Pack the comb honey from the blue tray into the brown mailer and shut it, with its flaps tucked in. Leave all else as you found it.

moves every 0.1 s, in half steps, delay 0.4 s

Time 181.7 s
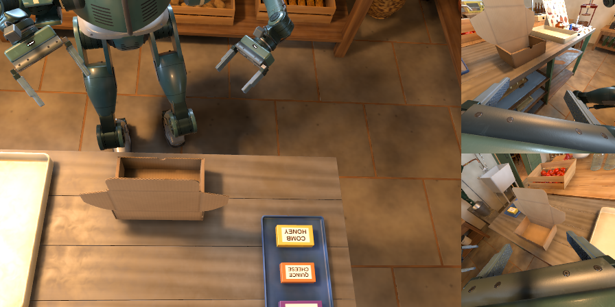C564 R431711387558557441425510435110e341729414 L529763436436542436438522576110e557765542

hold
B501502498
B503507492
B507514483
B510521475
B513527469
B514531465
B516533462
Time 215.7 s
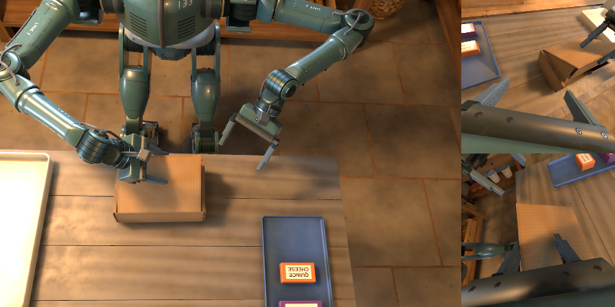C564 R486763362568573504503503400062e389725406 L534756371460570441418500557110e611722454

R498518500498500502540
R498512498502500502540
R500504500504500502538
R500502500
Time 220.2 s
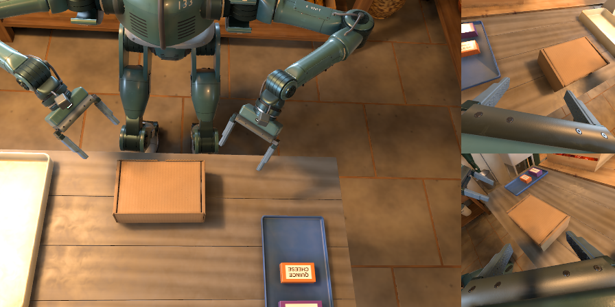C564 R446748374564564458445500416108e351720444 L534756370460570441418500557110e611722454

hold
hold
hold
hold
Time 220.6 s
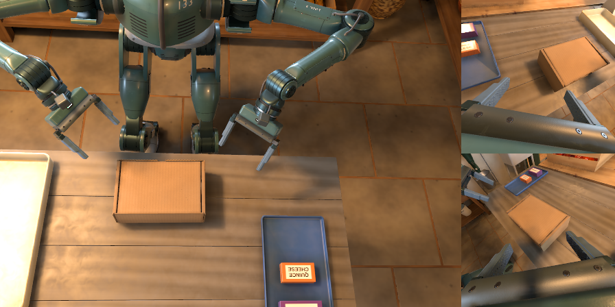C564 R446748374564564458445500416108e351720444 L534756370460570441418500557110e611722454

done
